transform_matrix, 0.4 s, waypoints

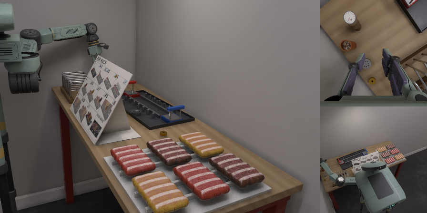R 662 445 107, 21 -13 -97, -54 -84 0, 43. Base. Camera 220 -1286 505, 42 84 -34, 90 -43 5
matrix: 0.813 -0.541 0.215 0.662 -0.524 -0.841 -0.134 0.445 0.253 -0.003 -0.967 0.107; gripper: 0.043
base: 0.000 0.000 0.000

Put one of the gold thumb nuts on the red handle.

matrix: 0.940 0.090 0.329 0.586 0.083 -0.996 0.036 0.490 0.331 -0.007 -0.944 0.076; gripper: 0.045
base: 0.000 0.001 0.000
